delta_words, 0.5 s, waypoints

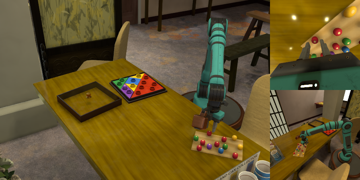R 403 986 1249, 0 100 0, 69 0 -72, 35. Base. Camera 1041, 0 51 86, 100 0 0

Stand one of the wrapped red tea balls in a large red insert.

R left 1 down 21 away 1 B500500500
